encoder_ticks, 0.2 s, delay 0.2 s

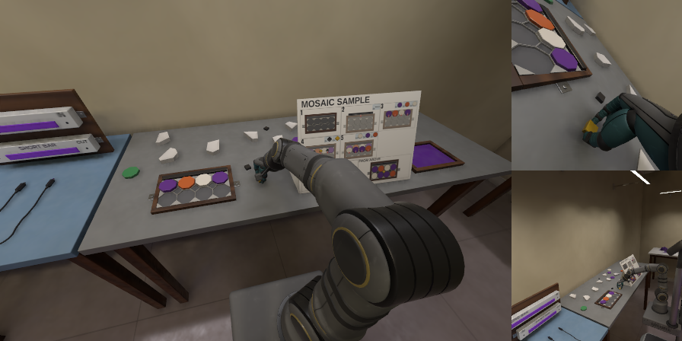R joints -21 -5 -22 120 18 30 -31, 467 28 863, 0 0 -100, 96 27 0, 7, tips 13 26 104, 13 53 105, 5 37 60. Torso joints 368. Base. Head -12 44. Camera 20 141 1345, 70 -15 -69, -21 -98 0
1814,1992,1794,3412,2254,2392,1697,7,13,26,104,13,53,105,5,37,60,368,0,0,2048,1911,2547

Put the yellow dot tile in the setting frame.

1816,1979,1800,3391,2233,2423,1716,0,14,38,101,15,41,101,5,37,56,368,0,0,2048,1911,2547
